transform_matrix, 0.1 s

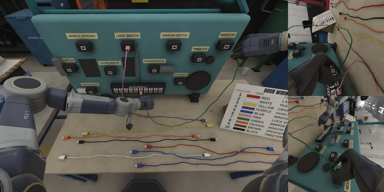R 592 -413 440, 71 -4 -70, 7 100 0, 4, tips 16 33 124, 17 59 125, 6 45 62, -10 43 56, -22 42 51. L 553 -15 144, 71 1 -70, -1 100 1, 5, tips 15 -32 124, 16 -59 126, 7 -45 63, -11 -42 56, -22 -42 51. Base. Head 0 48. Camera 113 -1 710, 67 0 -75, 0 -100 0
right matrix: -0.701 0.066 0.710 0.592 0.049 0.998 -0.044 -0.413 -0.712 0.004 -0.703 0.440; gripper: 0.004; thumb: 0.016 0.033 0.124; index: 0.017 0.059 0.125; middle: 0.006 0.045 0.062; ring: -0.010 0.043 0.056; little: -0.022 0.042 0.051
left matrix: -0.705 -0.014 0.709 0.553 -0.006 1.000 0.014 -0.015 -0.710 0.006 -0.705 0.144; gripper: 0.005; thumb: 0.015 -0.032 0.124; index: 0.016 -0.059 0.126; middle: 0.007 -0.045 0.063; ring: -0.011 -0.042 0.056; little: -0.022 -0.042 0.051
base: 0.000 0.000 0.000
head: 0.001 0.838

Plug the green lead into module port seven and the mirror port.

right matrix: -0.703 0.014 0.711 0.613 0.007 1.000 -0.012 -0.414 -0.711 -0.004 -0.703 0.447; gripper: 0.000; thumb: 0.018 0.049 0.119; index: 0.019 0.044 0.119; ring: -0.011 0.042 0.056; little: -0.021 0.041 0.051
left matrix: -0.703 -0.013 0.711 0.596 -0.007 1.000 0.012 -0.014 -0.711 0.004 -0.703 0.137; gripper: 0.000; thumb: 0.017 -0.049 0.118; index: 0.019 -0.042 0.120
head: 0.004 0.837
